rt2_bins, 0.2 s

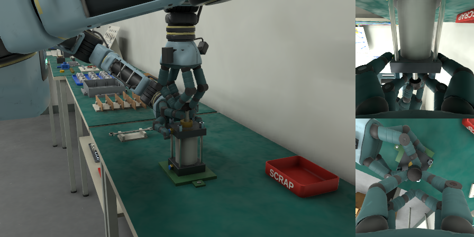R 391 -39 171, 0 0 -100, 50 -87 0, 19, tips 18 -18 131, 19 17 131, -19 6 126, -19 -5 126. L 407 -22 121, 0 -100 -7, 100 0 0, 70, tips 18 40 131, 19 -46 131, -19 -9 131, -19 12 131. Base. Camera 120 -714 359, 35 89 -29, 93 -36 -1

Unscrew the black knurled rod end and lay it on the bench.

0 133 124 128 128 128 215 245 128 129 127 128 128 128 128 128 129 128 127 129 128 128 128 128 128 128 129 128 128 128 128 128 128 128 128 128 128 128 128 128 128 128
